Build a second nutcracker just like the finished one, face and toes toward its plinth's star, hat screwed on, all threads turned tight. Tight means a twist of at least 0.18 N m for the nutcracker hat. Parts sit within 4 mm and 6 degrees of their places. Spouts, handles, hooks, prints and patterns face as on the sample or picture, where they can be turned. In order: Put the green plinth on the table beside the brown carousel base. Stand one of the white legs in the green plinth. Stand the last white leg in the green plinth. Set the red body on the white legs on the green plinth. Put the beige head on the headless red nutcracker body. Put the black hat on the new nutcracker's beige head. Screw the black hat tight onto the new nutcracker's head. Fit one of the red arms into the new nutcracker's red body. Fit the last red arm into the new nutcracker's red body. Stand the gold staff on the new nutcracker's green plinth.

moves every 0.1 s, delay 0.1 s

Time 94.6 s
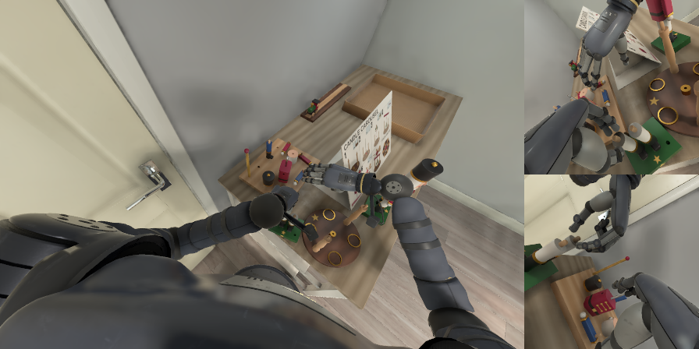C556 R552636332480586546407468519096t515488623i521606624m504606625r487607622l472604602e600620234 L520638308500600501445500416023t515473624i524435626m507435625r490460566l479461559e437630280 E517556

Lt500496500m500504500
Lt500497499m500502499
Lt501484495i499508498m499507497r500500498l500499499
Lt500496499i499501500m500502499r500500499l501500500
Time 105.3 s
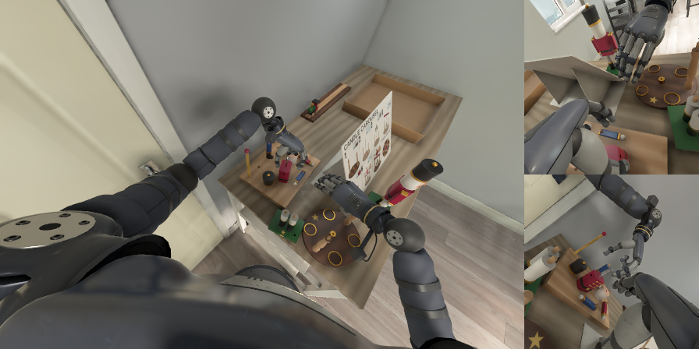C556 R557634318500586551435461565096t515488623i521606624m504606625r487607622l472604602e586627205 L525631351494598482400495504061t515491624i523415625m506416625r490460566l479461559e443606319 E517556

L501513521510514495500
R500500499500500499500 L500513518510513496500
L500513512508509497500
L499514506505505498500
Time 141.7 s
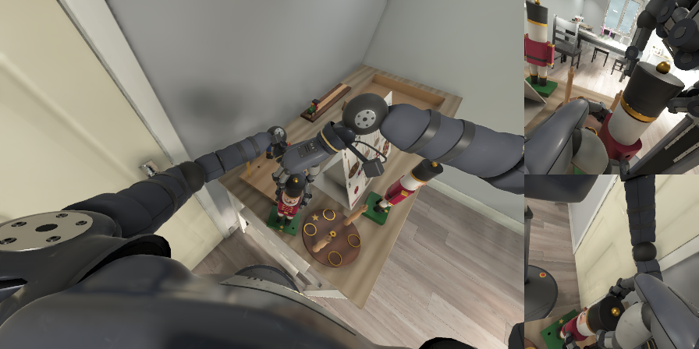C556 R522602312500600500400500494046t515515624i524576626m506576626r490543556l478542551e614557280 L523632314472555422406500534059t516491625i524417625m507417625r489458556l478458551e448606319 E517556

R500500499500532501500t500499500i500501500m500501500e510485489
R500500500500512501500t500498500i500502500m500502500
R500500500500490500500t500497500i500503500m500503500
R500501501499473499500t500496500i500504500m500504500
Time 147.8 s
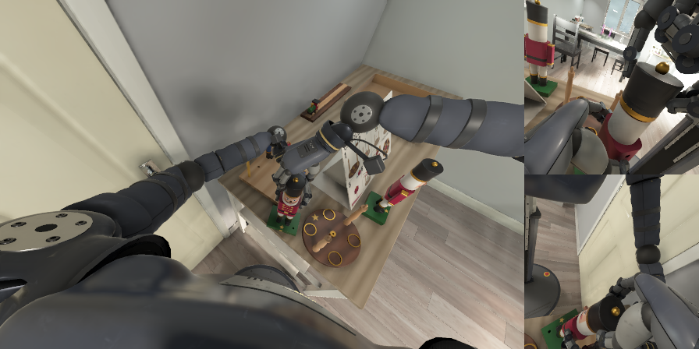C556 R522602312501600500400501490046t515515624i524577625m507576625r491541558l478541553e613538280 L523632314472555422406500534059t516491624i524417625m506417625r490457556l478458551e448605320 E517556

R499500499500503501500t500497500i500503500m500503500 L499500500
R499500501500481500500t501496500i500504499m500503499
R501500501500468500500t500496500i500504500m500504500
R501500501500461500500t500498500r500500502l500500502e488524518
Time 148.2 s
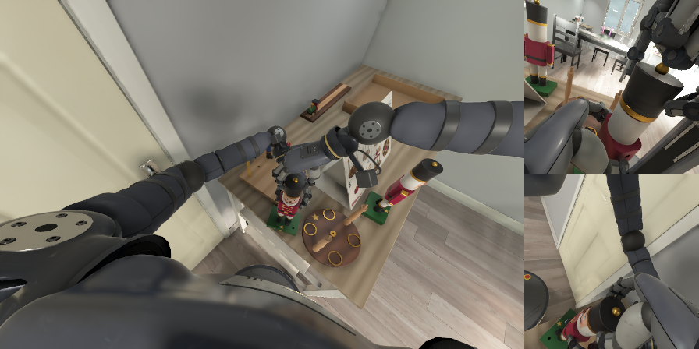C556 R522602312500600500400500503053t514512624i524580625m507580625r491540559l478540554e614535278 L523632314472556422406500534059t515491624i524417625m506417625r490457556l478458551e448605320 E517556

R500500500500458500500m500502500r500498503l500500503
R498500500500456500500r500498503l500500503e474513524
R499500500500455500500r500500502
R500500500500455500500t501501500r500500502l500500502
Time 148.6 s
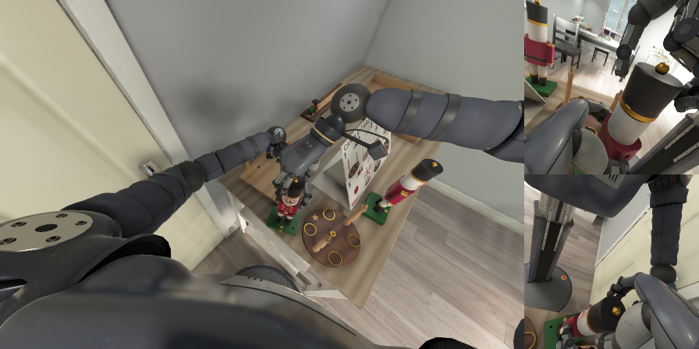C556 R522602312500600500412500452058t514510624i524583625m507583625r491539561l478540556e606544287 L522632314472555422406500534059t515491624i524417625m506417625r490457556l478458551e448605319 E517556

R500500500500455500500r499501504l501499502e464502522
R500500500500455499500l501499502
R500500500501455499500r500501501e465493516
R500500500501460500500t500505500i499495500m500495500r500501501
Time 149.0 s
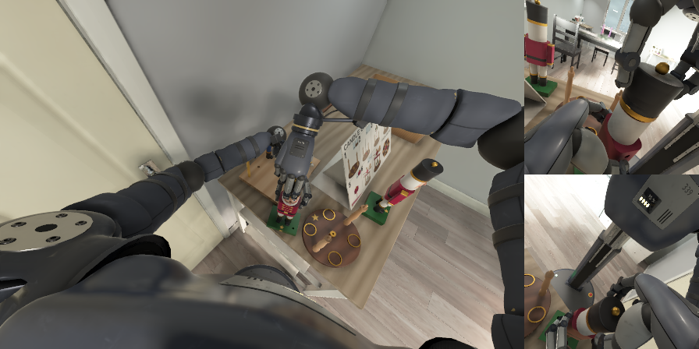C556 R522602312499600500470499405057t515510624i524583625m507583625r490539565l479539559e591545296 L522632314472555422406500534059t515491624i524417625m506417625r490457556l478458551e448605319 E517556

R500500500500470499500e477493508
R500500500500482499500t500505500i500495500m500495500
R501500500500492500500t500499500i500495500m500495500
R501500500t500501500i500499500m500499500
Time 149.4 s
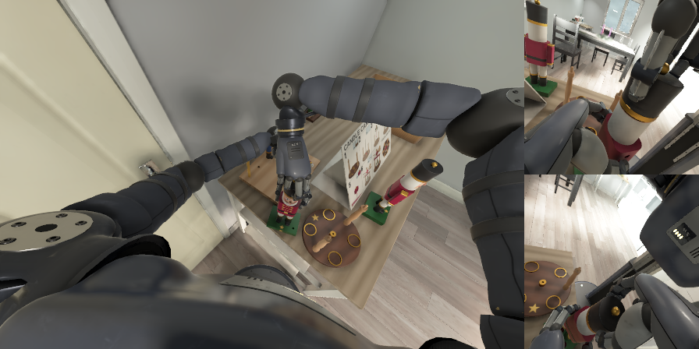C556 R522602312500600500516500401049t515514624i524578625m507578625r490540566l479539559e581543300 L523632314472555422406500534059t515491624i524417625m506417625r490457556l478458551e448605319 E517556

Rt500506500i500498500m500498500r500500499l500500499
Rt500512499i500497499m500497499r500500497l500500497
R500500500500513500500t501513498i499495499m500495498
R500500500500535500500r500500497
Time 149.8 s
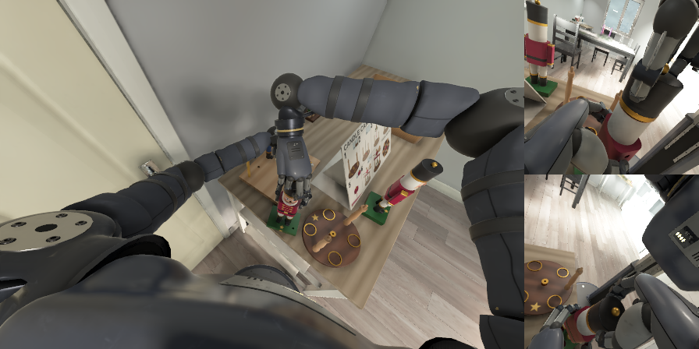C556 R522602312500600500518500402047t515515625i524577625m507577626r490540565l479539558e581543300 L523632314472555422406500534059t515491624i524417625m506417625r490457556l478458551e448605319 E517556

R501500500500549500500t501512498i499493499m499493498r500500497l501501498e534500486
R501500500500554500500l501501498
R500500499500555500500m500493499r500500497l501501498e542494476
R500500499500555500500r500500497l500500498
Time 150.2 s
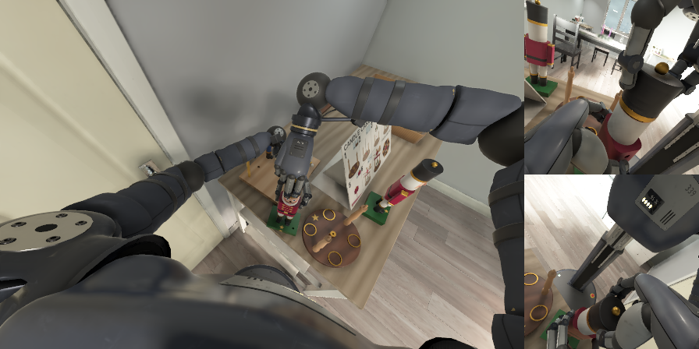C556 R522602312500600500456500410046t515516624i523577625m506577625r490540561l479540555e594544295 L522632314472555422406500534059t515491624i524417625m506417625r490457556l478458551e448605319 E517556

R500500500500555500500e539488470
R500500500501554501500t501512499r500501497l500500498
R500500500501551501500t501506500i500497500m500497500r500500499l500500499e523471472
R500500499500547501500t500500499i499500500m499500500r500500501l500500501
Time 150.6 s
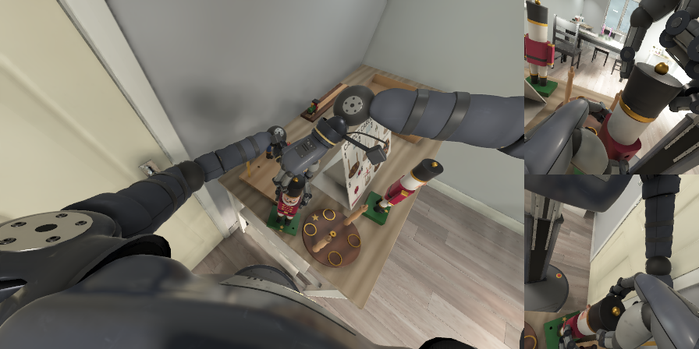C556 R522602312501600500408501462046t515516624i524577625m507577625r490540559l479540553e610538283 L523632314472555422406500534059t515491624i524417625m506417625r490457556l478458551e448605319 E517556

R500499499500531501500t500499500i500502500m500502500
R499499499500505500500t500497500i500503500m500503500
R500500501500483500500t500496500i500504500m500504500
R500501501500468500500e497529514
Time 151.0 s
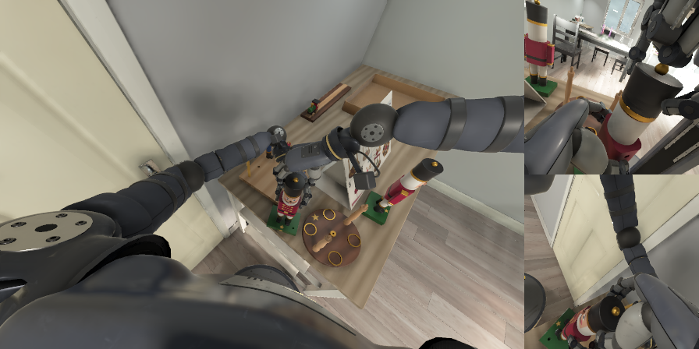C556 R522602312500600500401500513051t515514624i524579625m506579625r490540559l478540554e613528277 L523631314472556422406500534059t515491624i524417625m506417625r490457556l478458551e448605320 E517556

R500501500500460500500r500500502l500500502
R499500500500456500500i500501500m500501500r500499503l501499504e480520523
R499500500500455500500r500500502
R499499500500454500500r500500502 Lt502469495
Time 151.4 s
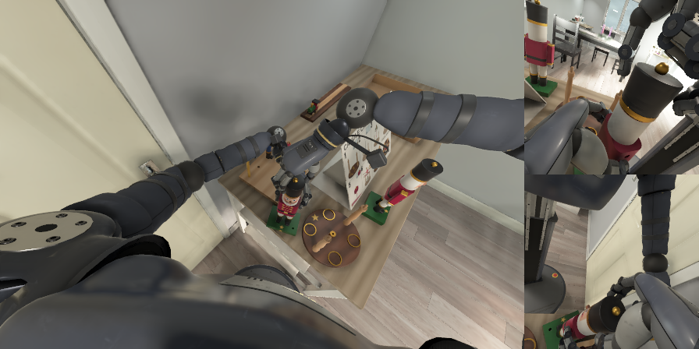C556 R522602312500600500409500459057t515511624i523582625m506582625r490540561l478540556e608540284 L522632314472555422406500534059t515491624i524417625m506417625r490457556l478458551e447605319 E517556

R500500500500454500500r500500502l500500502e466507524
R500500500500454499500
R500500500500454499500r500500502e464500519
R500500500500454499500l500500501
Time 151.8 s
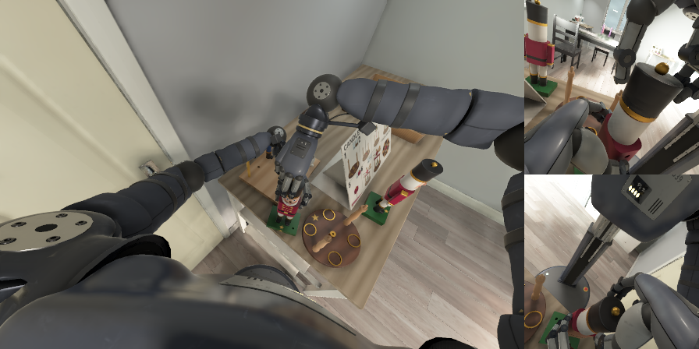C556 R522602312500600500456500410057t515510624i523583625m506583625r490540564l479539559e594544295 L522632313472555422406500534059t515491624i524417625m506417625r490457556l478458551e448605319 E517556

R500500500501454499500r500500502e467497513
R500501500500454500500r500501501
R500500500500459500500t500506500i500495500m500495500e474489507
R500500500500469500500e480480503
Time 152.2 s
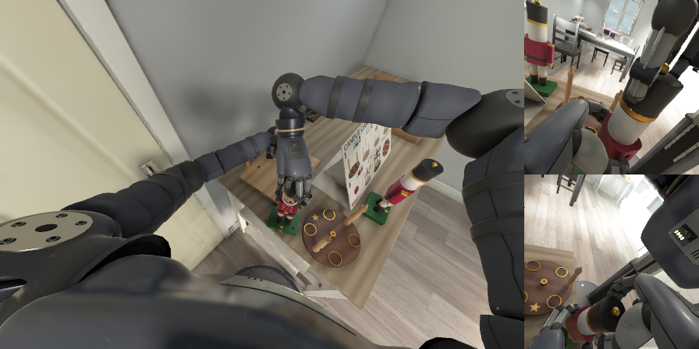C556 R522602312500600500524500403057t515510624i523583625m506583625r490540566l479539560e580544301 L523632314472555422406500534059t515491624i524417625m506417625r490457556l478458551e448605319 E517556

R500500500501480499500i500495500m500495500e487480500
R500500499500491499500t500499500i500495500m500495500
R500500500500498500500t500501500i500499500m500499500
Rt500506500i500498500m500498499r500500499l500500499
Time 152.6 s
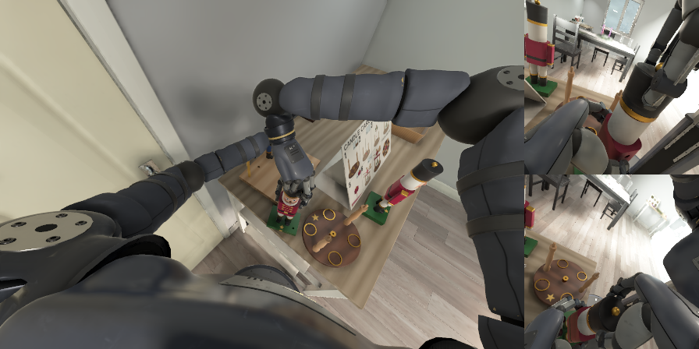C556 R522602312500600500554500416049t515514624i524578625m506578626r491540566l479539560e574537302 L523632314472555422406500534059t515491624i524417625m506417625r490457556l478458551e448605320 E517556

Rt500512499i500497500m500497499r500500497l501500497
R500500500500510500500t500512499i500496500m500495499
R500500500500532500500t500512499i499494499m500493499r499500497e516501496
R501500500500548500500t501512499i499493499r499500497l500500498
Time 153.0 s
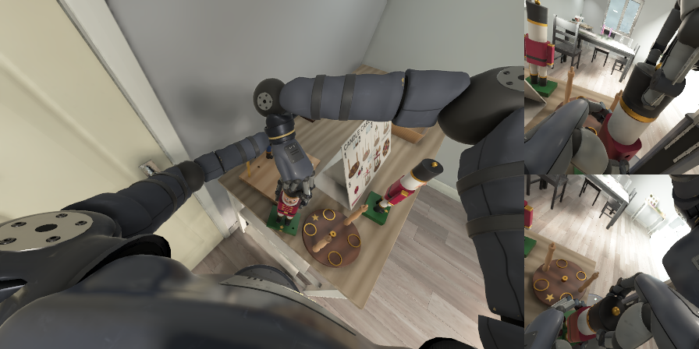C556 R522602312500600500549500413047t515516624i524578626m506578625r491540563l479539557e575538301 L523632314472555422406500534059t515491624i524417625m506417625r490457556l478458551e448605319 E517556

R501500500500553500500l500500498e533500489
R501500500500554500500r500500497l500500498
R500500500500554501500r500501497l501501498e541497481
R500500499500554501500
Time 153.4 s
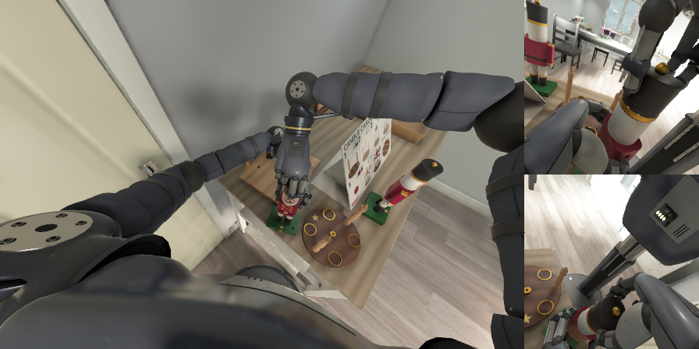C556 R522602312501600500486500401046t515516624i524577625m506577625r490540561l479539555e588538297 L522632313472555422406500534059t516491624i524417625m506417625r490457556l478458551e448605319 E517556

R500500499500554500500r500501497l500501498e539490474
R500500500500554500500
R500500500501553501500e528477471
R500500500501551501500t501507499i500497499m500496499
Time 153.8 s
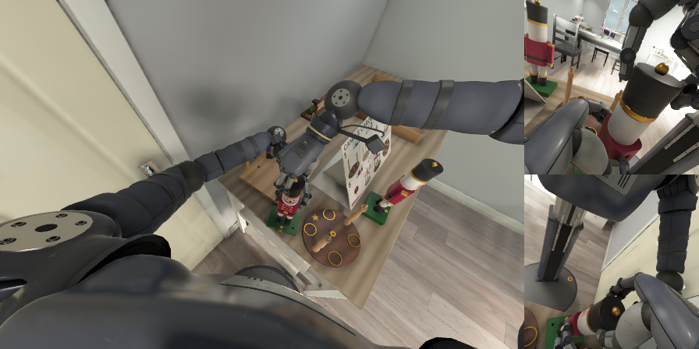C556 R522602312501600500413501451046t515516625i524577625m506577625r490541557l478541552e604534286 L522632314472555422406500534059t515491624i524417625m506417625r490457556l478458551e448605319 E517556

R500500500500548501500t500501500i500499500m500499500r500500501l500500501e503456477
R500500499500533501500t500499500i500501500m500501500
R499500500500506500500t500497500i500503500m500503500
R499500501500483500500t500496500i500504500m500504500
